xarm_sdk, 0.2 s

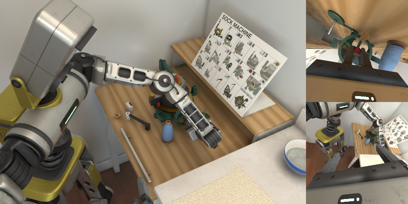R 357 -239 468, -34 81 -48, 66 57 49, 110. L 451 380 82, -46 75 -48, -74 -62 -25, 21. Base. Camera 503 -518 1061, -18 70 -69, 97 25 0
right.set_servo_cartesian([356.7, -239.3, 468.1, 134.6, -46.7, 167.1])
right.set_gripper_position(850)
left.set_servo_cartesian([451.3, 380.0, 82.1, -152.3, 56.8, -26.3])
left.set_gripper_position(162)
base.move(0.0, 0.0, 0.0)

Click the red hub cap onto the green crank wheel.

right.set_servo_cartesian([356.2, -239.2, 468.4, 134.6, -46.7, 167.1])
left.set_servo_cartesian([451.1, 380.9, 82.1, -152.0, 57.1, -25.8])
left.set_gripper_position(0)
base.move(-0.1, 0.1, 0.0)
